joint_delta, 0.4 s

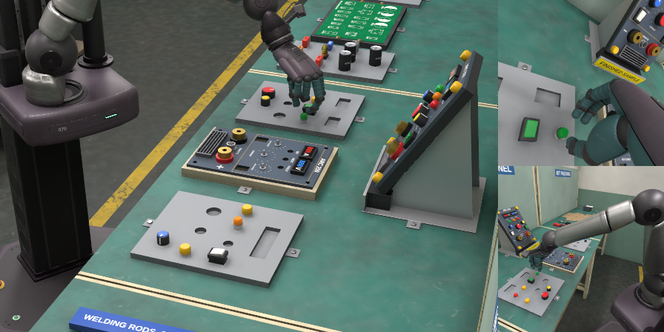R joints -66 30 -21 91 -20 31 50, 467 407 62, 0 0 -100, 96 27 0, 25, tips 15 27 124, 24 67 125, 6 67 125, -10 40 66, -21 39 59. Torso joints 520. Base. Camera 1744 -599 870, -71 48 -51, 56 83 0

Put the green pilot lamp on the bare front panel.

R488505495497498508516501t500499500i500500500m500500500r500500500l501500499 B500500500
